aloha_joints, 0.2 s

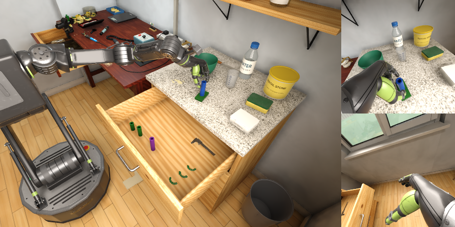R joints 74 33 -38 98 -113 87 -91, 559 -85 371, 4 77 -64, 93 -27 -26, 96, tips 15 -12 123, 21 106 124, 4 106 125, -13 107 122, -28 104 102. L joints 52 73 -22 74 33 -90 89, 468 708 271, 41 7 -91, 17 -98 0, 26, tips 15 -19 124, 15 -75 125, 7 -43 73, -10 -39 63, -22 -39 57. Torso joints 244. Camera 880 182 766, -53 44 -73, 64 77 0
[0.902, 1.272, -0.389, 1.284, 0.569, -1.573, 1.560, 0.27, 0.015, -0.019, 0.124, 0.015, -0.075, 0.125, 0.007, -0.043, 0.073, -0.010, -0.039, 0.063, -0.022, -0.039, 0.057, 1.293, 0.574, -0.664, 1.713, -1.980, 1.511, -1.591, 1.00, 0.015, -0.012, 0.123, 0.021, 0.106, 0.124, 0.004, 0.106, 0.125, -0.013, 0.107, 0.122, -0.028, 0.104, 0.102, 0.244]

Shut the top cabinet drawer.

[0.922, 1.273, -0.388, 1.286, 0.566, -1.590, 1.547, 0.27, 0.015, -0.018, 0.125, 0.015, -0.076, 0.125, 0.007, -0.043, 0.074, -0.010, -0.040, 0.064, -0.021, -0.039, 0.059, 1.293, 0.574, -0.664, 1.713, -1.979, 1.511, -1.591, 1.00, 0.015, -0.012, 0.123, 0.021, 0.106, 0.124, 0.004, 0.106, 0.125, -0.013, 0.107, 0.122, -0.028, 0.104, 0.102, 0.244]
